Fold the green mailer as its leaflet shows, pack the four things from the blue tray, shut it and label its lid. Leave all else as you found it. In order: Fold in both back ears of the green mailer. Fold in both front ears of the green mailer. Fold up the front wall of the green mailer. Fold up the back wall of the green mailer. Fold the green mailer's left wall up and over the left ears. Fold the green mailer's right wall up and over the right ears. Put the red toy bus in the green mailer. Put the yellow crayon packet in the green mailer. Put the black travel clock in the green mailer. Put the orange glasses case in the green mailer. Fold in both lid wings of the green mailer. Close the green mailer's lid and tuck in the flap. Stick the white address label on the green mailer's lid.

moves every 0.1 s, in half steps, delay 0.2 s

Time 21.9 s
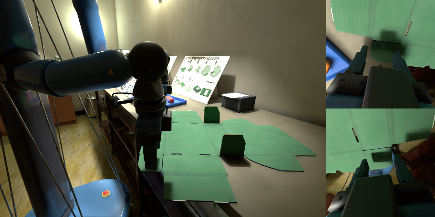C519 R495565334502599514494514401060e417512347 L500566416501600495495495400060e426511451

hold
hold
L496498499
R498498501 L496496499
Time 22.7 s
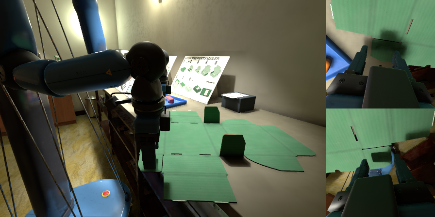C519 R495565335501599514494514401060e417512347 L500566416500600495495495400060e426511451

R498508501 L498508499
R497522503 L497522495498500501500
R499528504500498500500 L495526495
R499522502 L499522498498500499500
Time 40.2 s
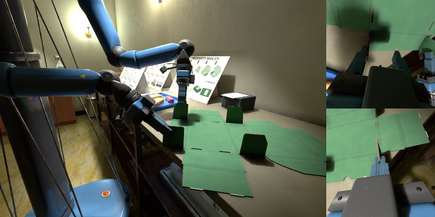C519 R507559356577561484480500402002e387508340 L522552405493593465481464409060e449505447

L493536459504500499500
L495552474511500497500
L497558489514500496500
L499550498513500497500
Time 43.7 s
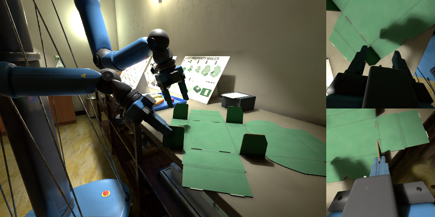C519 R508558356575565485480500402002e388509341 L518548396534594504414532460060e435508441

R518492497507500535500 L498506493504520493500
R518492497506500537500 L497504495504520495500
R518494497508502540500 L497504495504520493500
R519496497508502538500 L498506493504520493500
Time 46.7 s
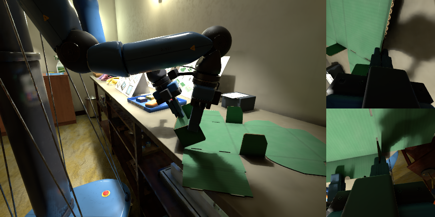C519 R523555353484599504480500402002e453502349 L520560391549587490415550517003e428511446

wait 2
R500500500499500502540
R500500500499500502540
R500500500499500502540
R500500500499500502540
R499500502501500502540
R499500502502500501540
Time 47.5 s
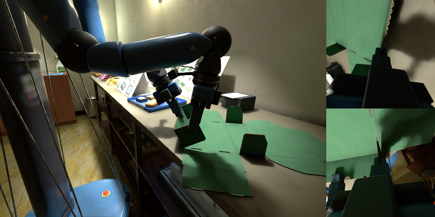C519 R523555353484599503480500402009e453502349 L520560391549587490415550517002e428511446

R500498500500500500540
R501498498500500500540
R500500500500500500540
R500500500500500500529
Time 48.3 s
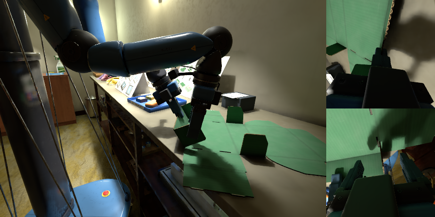C519 R523555353483598504480500402086e454502349 L520560391549586489415550517002e428511446

R496458499495500480500 L513494497508500531500
R486458498494500476500 L513494497507500533500
R473470499496500478500 L513496497507500533500
R459486497495500480500 L513498497507500533500
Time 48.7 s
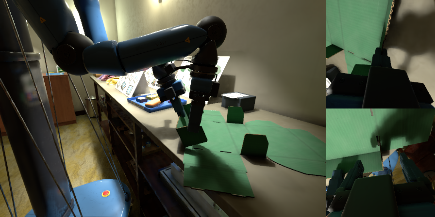C519 R523548353494600501480500402086e446505350 L522559390535593492408536519002e438508440

R451496497495500480500 L513498497507500533500
R449498498497500481500 L513498497507500533500
R452498499496492484500 L507492504499500527500
R458500501494478492500 L493484517483498516500
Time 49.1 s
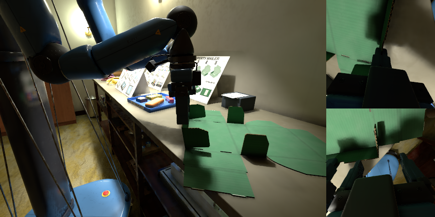C519 R515545352509600498480500402086e434509349 L525559390514599496403514520002e449503435

R462502504492468498500 L482480526473498509500
R461502506492464500500 L479480529469498508500
R461500506494462500500 L479480531467498507500
R463500504494464498500 L481480532467498507500
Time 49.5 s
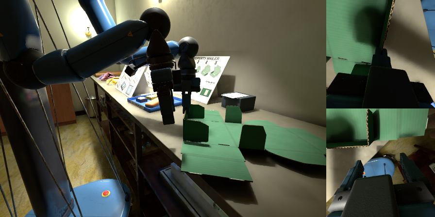C519 R506545352517599496495497400086e420512349 L524556392501599487402503520002e453502437

R464502502492464498500 L481482530466498509500
R464504502492464500500 L481486530466498509500
R462502504494464500500 L480488534466498509500
R462502504494464500500 L479486536466498509500
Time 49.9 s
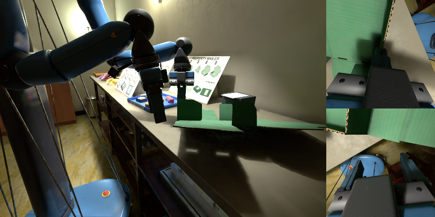C519 R498545353519598496523491403086e411512348 L520551399496593464402503519002e447506446

R472502504492464500500 L483494522482498505500
R487500503492464500500 L488506499508498502500
R498500499494464500500 L493514479525498499500
R503500497493464502500 L495516474530498498500
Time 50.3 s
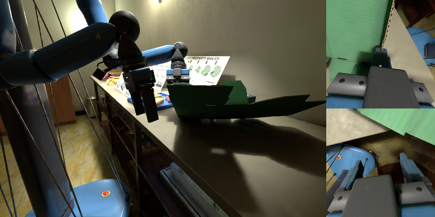C519 R490545354520598496549486414086e402512347 L516548406493584446402504518002e442508451

R501500498493464502500 L497516474528500496500
R500500500493464502500 L496518478528502496500
R499500502491464502500 L495518480528502496500
R499500502491466502500 L495518482528500496500
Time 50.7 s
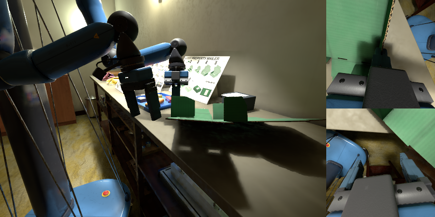C519 R490545354521598496573482434086e402512347 L515552401497595469402503518002e442507445

R500500500494466500500 L495520482530500496500
R501500498494464500500 L497522482530500496500
R521500498495470503500 L497518487521502498500
R561504497498482508500 L498508493508502500500
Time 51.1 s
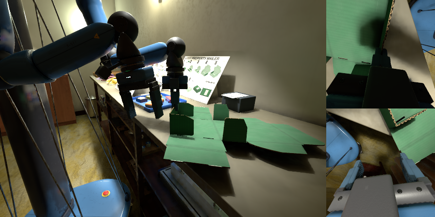C519 R490545354521598496587480454086e402512347 L514556397501599490402503518002e443506441

R590506497499492510500 L500504500
R599506497499494510500
R597506496502494509500 L499504502
R595506494502494509500
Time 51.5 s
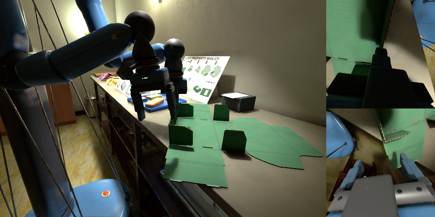C519 R501546353517599497594483469086e416512349 L514558395503600499402503519002e444505438

R595506494502492509500 L498502499
R595506496502492507500
R597506494500494506500 L500504500
R597506494500494508500
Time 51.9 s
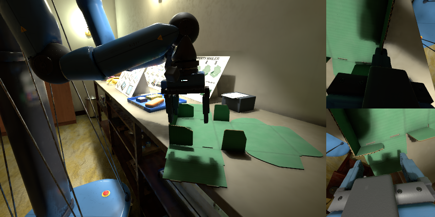C519 R523548352509600499596491474086e440508350 L514559395503600499402503519002e444505438

R593510495500494508500 L500506500
R582520496500494506500
R559534498501496504500 L500508500
R527548499
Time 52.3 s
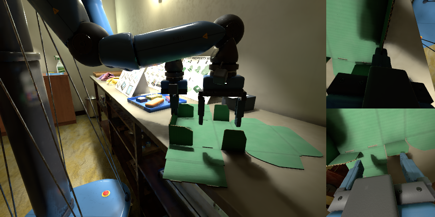C519 R544550351502600499598498479086e463496349 L514559395503600499402503519002e444505438

R506558500
R498562499501500498500 L500510500
R496544501
R489510501
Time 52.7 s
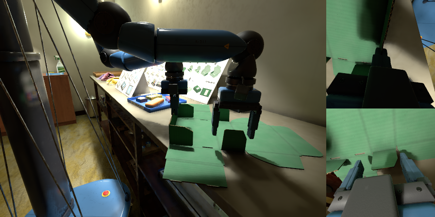C519 R551561350499600500598501481086e473487349 L514559395503600499402503519002e445505438

R482484503
R476474504
R474472505
R467472505
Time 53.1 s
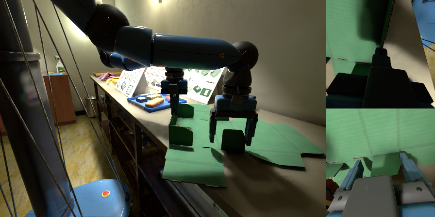C519 R550563351501600500598499481087e471490349 L514558395502600499402503520002e445505438

R460474508
R454480510
R449486511 L502510501
R445492509
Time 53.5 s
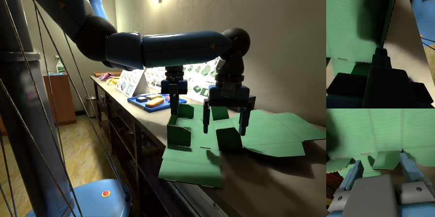C519 R544556352502600500598498481088e463496350 L514559395502600499402502522002e445505438

R443500509
R443506509
R447512510
R454518508
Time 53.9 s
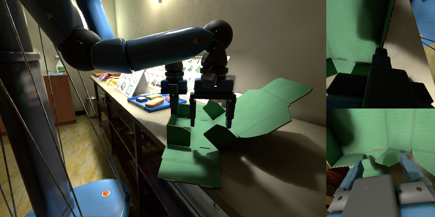C519 R535552354503600500598497481087e454501350 L514559395502600499402502521002e445505438

R465520505
R481524503
R491524502
hold
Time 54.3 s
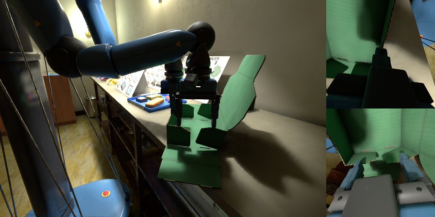C519 R525553355503600499598497481086e445505350 L514559395503600499402503521002e445505438

hold
hold
L506504500500500500500
hold
hold
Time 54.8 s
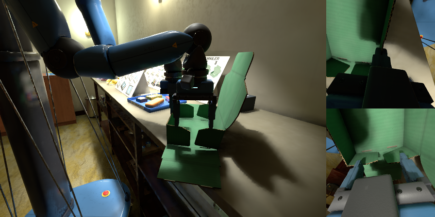C519 R525553356503600499598497481086e445506351 L513559396503600499402503522002e444505438

hold
L504502499500500500500
hold
hold
hold
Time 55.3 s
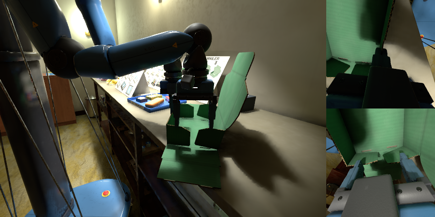C519 R525553356503600499598497481086e445506351 L513559396504600499403504522002e444506438

R498520499502500507489 L504502499499500502514
hold
hold
hold
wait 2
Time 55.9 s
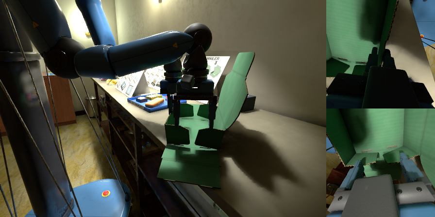C519 R525554356502600499598498480078e445506351 L513559396503600498403504522016e444506438

R501516498 L502496499502498501500
L502476501501496502500
L505458505499496502500
R498516499 L516460523496484505500
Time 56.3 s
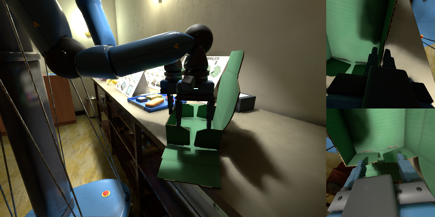C519 R525554356502600499598498480074e445505351 L513557396503600499402503522016e445505438

L527472543492470508500
L536486556489458509500
R496516499 L540496563487452511500
L543500568487448511500
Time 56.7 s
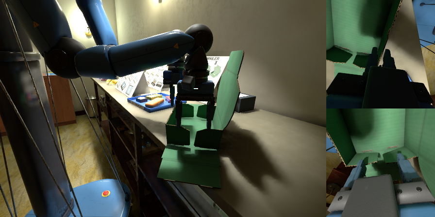C519 R525554356501600500598498481074e445505351 L516550401500600496400501509016e447505440

R496516501 L543502568487448511500
L542504566486448513500
R494516500 L541504568486448513500
L542508570488450513500
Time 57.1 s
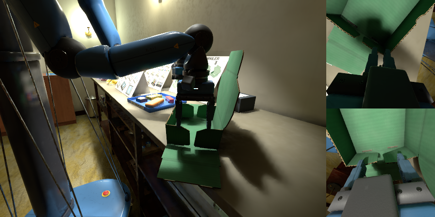C519 R525554356501600499598499481074e445505351 L526549417496598483406490467016e453503447

L541516570489450516500
R492516500 L541520570490450520500
L540524572490450522500
R491516502 L541526574490452522500
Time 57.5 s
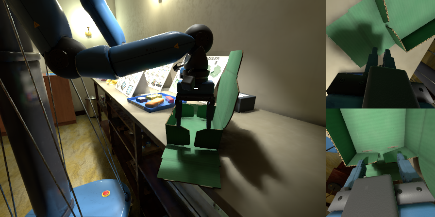C519 R525554356501600500598499481074e445506351 L534551431494596473424478439016e458501453

R489516501 L540528572490452522500
L539532567492454521500
L533536559493458519500
R489516501 L519548535495472511500
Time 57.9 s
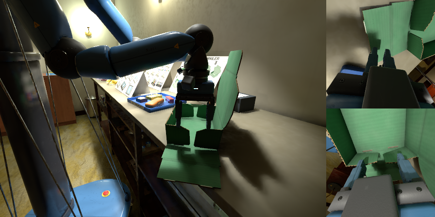C519 R524554356501600500598499481074e445506351 L543557447489592461457461419016e470493461

L507556506499488504500
R487516501 L499538496
L499512498502500501500
hold
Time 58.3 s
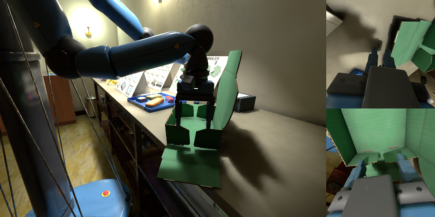C519 R524554356501600500598499481074e445506351 L547567455490589455480454414016e482482468

hold
hold
R492516500
L501500498
hold
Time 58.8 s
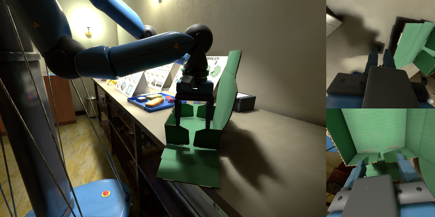C519 R524554356500600500598500481074e445506351 L547568454489589456480455413016e483480468

L501502498
hold
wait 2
R492516500500500500492 L500504485500500500484
L497510472500502500500
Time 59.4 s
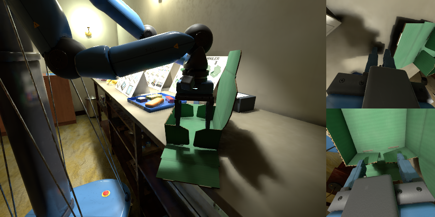C519 R524554356500600500598500481074e445506351 L547569454489589456480455413016e483480468

L496510470
L497502474
L497484481496500501500
L498466485491500502500
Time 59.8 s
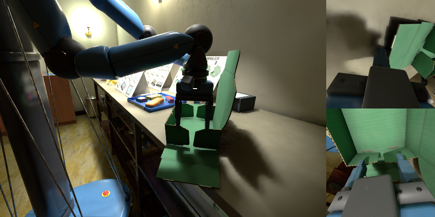C519 R524554356500600500598500481066e444506351 L546570448489589456479455413000e482482465

L497458482
L496456478496500501500
L494454471
L491454464
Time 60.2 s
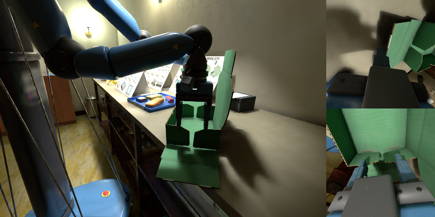C519 R524554356501600500598499481066e444506351 L546563446489587453479451415000e478487464

L489458457502500501500
L490460454509500498500
L490468454519500497500
L492476456529500494500
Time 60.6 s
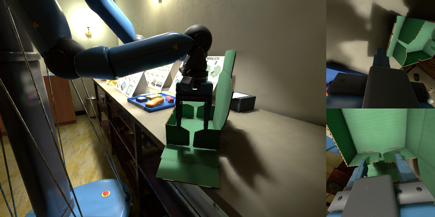C519 R524554356501600500598499481066e444506351 L544553438489588453479452415000e472492461

L492484460535500493500
L492488460536500491500
L490488454536502491500
L488492449533500493500
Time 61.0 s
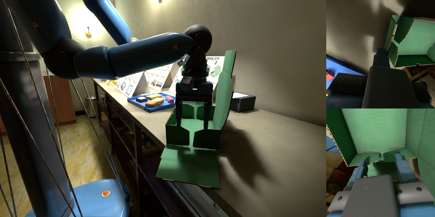C519 R524554356501600500598499481066e444506351 L542547429494596474477474406000e467496453

L492500462519500497500
hold
L501508498500500500500
L502502501
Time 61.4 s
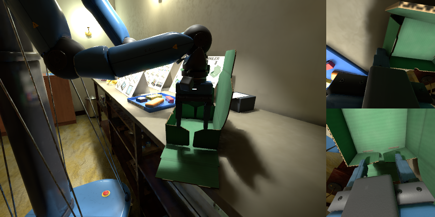C519 R524554356501600500598499481066e444506351 L540545421498600493476493403000e464497444

L502500501500500500540
L501500498500500500540
L501500498500500500540
L501500498500500500540
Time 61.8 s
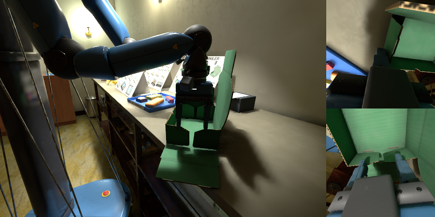C519 R524554356501600500598499481066e444506351 L540545422498600493477493403000e464497444

L502500499500500500540
L502502499500500500534
hold
hold
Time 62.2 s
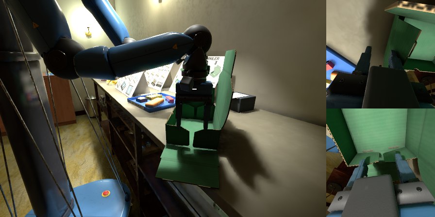C519 R524554356501600500598499481066e444506351 L540545421498600493477493403049e464497444

L501502496
L495512480507500498500
L492524462513500497500
L488532453511500499500
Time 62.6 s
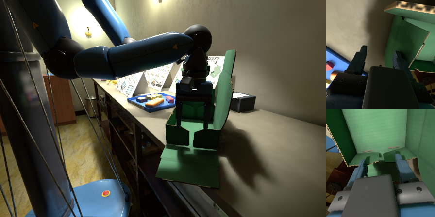C519 R524554356501600500598499481066e444506351 L540546421499600494477494403062e464497444

L488536453
L491534458
L493534467
L495538480
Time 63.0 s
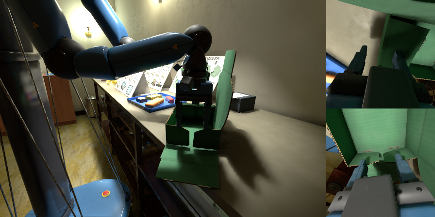C519 R524554356501600500598499481066e444506351 L537553411500600500477500403061e463497439

L499542496502500501500
L502542507504500499500
L504540516509500496500
L504536522522500496500
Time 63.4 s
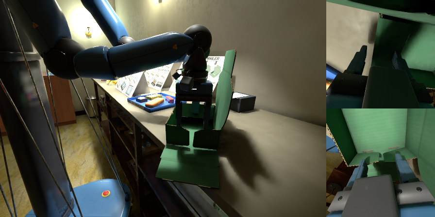C519 R524554356501600500598499481066e444506351 L537561409500600501477501403062e463496437

L506530524529500494500
L506516516520500495500
hold
hold
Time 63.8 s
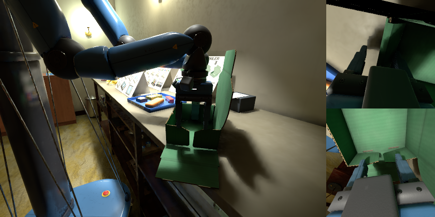C519 R524554356501600500598499481066e444506351 L538567413504599515477516404062e463495435

L501502502502500501460
L501502502502500501460
L501502502500500500460
L503502503501500498460
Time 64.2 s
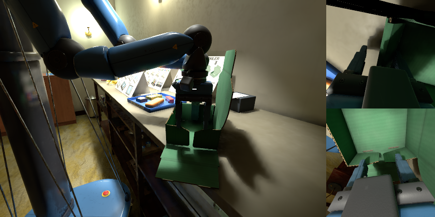C519 R524554356501600500598499481066e444506351 L538567413504599517477517404061e464495435

L505500505501500498460
L501504502
R498512499
hold
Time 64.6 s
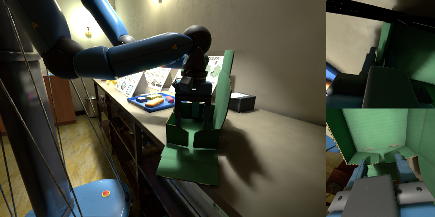C519 R523554356501600500598499481066e444506351 L538566414504599514476515404018e463495436

L501506498504500499500
L499508496495498503500
L498508491484498504500
L500506494489500503500
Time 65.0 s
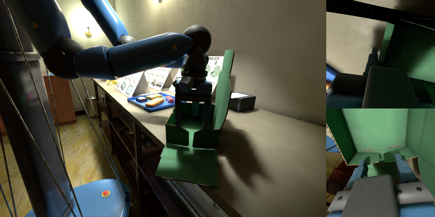C519 R523554356501600500598499481066e444506351 L538566413502600508476508403015e463496437

hold
L502510501513500497500
L503518505524500494500
L504526509529500494500
